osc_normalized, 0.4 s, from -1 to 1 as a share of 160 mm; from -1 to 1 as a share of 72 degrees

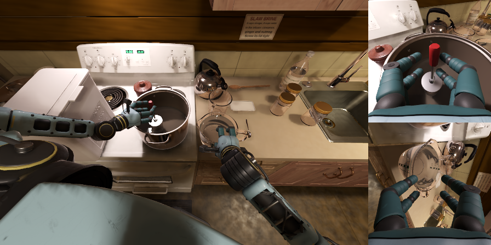R 426 9 208, 72 26 -64, 60 22 77, 44, tips 18 -30 131, 19 30 131, -19 30 131, -19 -30 131. L 444 353 195, 93 -17 -34, -18 -98 0, 32, tips 18 26 131, 19 -22 131, -19 -21 131, -19 21 131. Base. Head 25 54. Camera 118 22 689, 53 25 -81, 42 -91 -1

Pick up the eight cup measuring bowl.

[0.000, 0.000, 0.000, 0.000, 0.000, 0.000, 0.21, 0.000, 0.000, 0.000, 0.000, 0.000, 0.000, 0.000, 0.000, 0.000, 0.000, 0.000, 0.000, -0.099, 0.016, 0.208, 0.000, 0.000, 0.000, 0.36, 0.007, -0.001, -0.006, 0.000, -0.011, 0.000, 0.000, -0.013, -0.001, 0.000, 0.010, -0.002, 0.000, 0.000, 0.000, 0.000, 0.000]
